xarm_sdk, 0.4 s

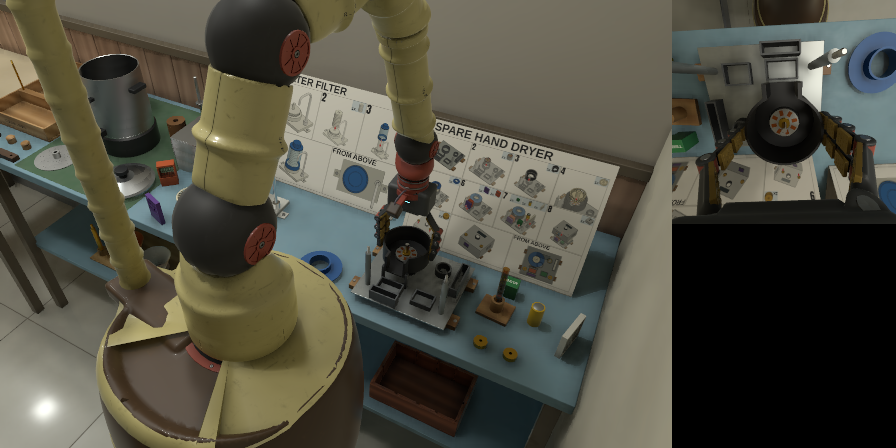R 520 42 87, 0 0 -100, -21 98 0, 107. Base. Camera -252 -451 969, 55 50 -67, 66 -75 -2
arm.set_servo_cartesian([519.7, 41.9, 86.6, -179.8, 0.2, -168.1])
arm.set_gripper_position(688)
base.move(0.0, 0.0, 0.0)

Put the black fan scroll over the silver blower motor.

arm.set_servo_cartesian([519.4, 41.8, 76.0, -179.8, 0.2, -168.1])
arm.set_gripper_position(624)
